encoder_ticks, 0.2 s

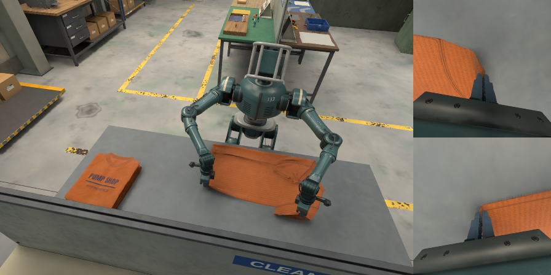R joints 86 30 -100 71 -89 77 -55, 563 -185 833, 0 1 -100, -99 -11 0, 4. L joints 87 35 -95 58 -98 84 -85, 608 327 872, 5 16 -99, 94 -33 0, 3. Torso joints 351. Base. Camera 1262 -5 1906, -69 -19 -70, -29 96 3
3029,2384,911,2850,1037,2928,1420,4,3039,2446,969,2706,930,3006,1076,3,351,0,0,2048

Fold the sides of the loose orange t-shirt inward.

3038,2401,913,2883,1037,2936,1436,0,3065,2490,968,2806,925,3046,1167,0,351,0,0,2048
